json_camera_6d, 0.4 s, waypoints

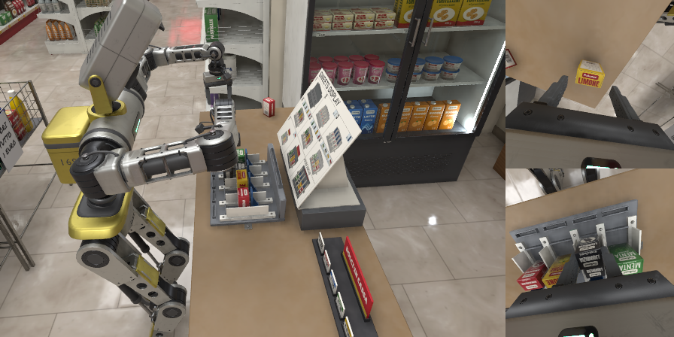R -85 -16 1245, 1 79 61, -9 -60 79, 40. L -142 -290 1551, 1 79 61, -95 20 -25, 78. Base. Camera 844, -1 -79 -61
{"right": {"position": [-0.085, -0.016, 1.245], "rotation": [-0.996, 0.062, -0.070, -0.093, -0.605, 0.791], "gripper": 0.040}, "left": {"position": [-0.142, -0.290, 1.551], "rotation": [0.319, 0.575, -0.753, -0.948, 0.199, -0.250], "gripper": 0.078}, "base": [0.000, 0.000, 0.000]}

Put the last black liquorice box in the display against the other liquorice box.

{"right": {"position": [-0.081, -0.015, 1.246], "rotation": [-0.996, 0.062, -0.066, -0.091, -0.605, 0.791], "gripper": 0.034}, "left": {"position": [-0.142, -0.290, 1.551], "rotation": [0.319, 0.575, -0.753, -0.948, 0.199, -0.250], "gripper": 0.078}, "base": [0.000, 0.000, 0.000]}
